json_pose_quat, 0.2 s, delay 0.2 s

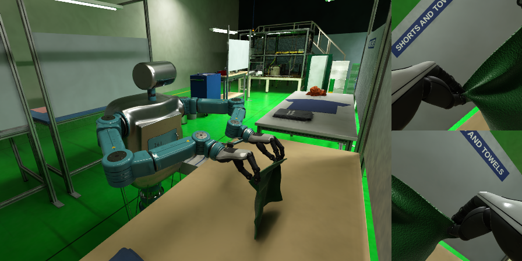R 679 -106 1054, 64 0 -77, 77 0 64, 0, tips 16 37 125, 22 50 126, 3 49 126. L 682 102 1036, 64 0 -77, -77 0 -64, 1, tips 14 -38 125, 21 -53 126, 3 -54 128. Base. Camera 893 -675 1435, -58 74 -34, 79 61 -3
{"right": {"position": [0.679, -0.106, 1.054], "rotation": [0.239, 0.664, 0.665, 0.242], "gripper": 0.000, "thumb": [0.016, 0.037, 0.125], "index": [0.022, 0.050, 0.126], "middle": [0.003, 0.049, 0.126]}, "left": {"position": [0.682, 0.102, 1.036], "rotation": [0.241, -0.665, 0.665, -0.242], "gripper": 0.001, "thumb": [0.014, -0.038, 0.125], "index": [0.021, -0.053, 0.126], "middle": [0.003, -0.054, 0.128]}, "base": [0.000, 0.000, 0.000]}

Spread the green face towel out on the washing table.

{"right": {"position": [0.638, -0.107, 1.018], "rotation": [0.216, 0.674, 0.672, 0.215], "thumb": [0.020, 0.077, 0.103], "index": [0.018, 0.024, 0.112], "middle": [0.005, 0.035, 0.118]}, "left": {"position": [0.644, 0.104, 1.003], "rotation": [0.215, -0.675, 0.673, -0.213], "gripper": 0.000, "thumb": [0.020, -0.079, 0.103], "index": [0.018, -0.025, 0.111], "middle": [0.005, -0.037, 0.117]}}
